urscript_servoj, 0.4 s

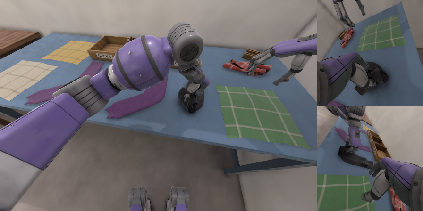R joints 98 83 -47 101 108 -74 -32, 486 -359 142, 0 0 -100, 66 75 0, 62, tips 15 9 124, 21 86 125, 4 86 125, -13 86 121. L joints 102 6 -64 97 61 -88 14, 468 -127 50, -8 16 -98, -41 90 18, 6, tips 15 -30 125, 21 -51 126, 4 -50 126, -13 -48 122. Torso joints 282. Base. Head 0 54. Camera 196 0 374, 59 0 -81, 0 -100 0
servoj([1.7068, 1.4402, -0.8206, 1.7588, 1.8932, -1.2951, -0.5513]) # right
rq_move(90) # right
set_thumb([0.015, 0.009, 0.124]) # right
set_index([0.021, 0.086, 0.125]) # right
set_middle([0.004, 0.086, 0.125]) # right
set_ring([-0.013, 0.086, 0.121]) # right
servoj([1.7770, 0.1111, -1.1249, 1.6879, 1.0672, -1.5315, 0.2367]) # left
rq_move(239) # left
set_thumb([0.015, -0.030, 0.125]) # left
set_index([0.021, -0.051, 0.126]) # left
set_middle([0.004, -0.050, 0.126]) # left
set_ring([-0.013, -0.048, 0.122]) # left
set_torso([0.282])
set_base([0.000, 0.000, 0.0000])
set_head([-0.0006, 0.9426])

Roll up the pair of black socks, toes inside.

servoj([1.7079, 1.4405, -0.8197, 1.7588, 1.8945, -1.2960, -0.5511]) # right
rq_move(91) # right
set_thumb([0.015, 0.008, 0.124]) # right
set_index([0.020, 0.086, 0.125]) # right
set_ring([-0.013, 0.087, 0.121]) # right
servoj([1.9144, -0.0451, -1.2253, 1.4120, 1.1699, -1.6420, 0.2702]) # left
rq_move(255) # left
set_thumb([0.016, -0.047, 0.121]) # left
set_index([0.020, -0.045, 0.123]) # left
set_middle([0.005, -0.044, 0.123]) # left
set_ring([-0.013, -0.047, 0.122]) # left
set_head([-0.0018, 0.9422])
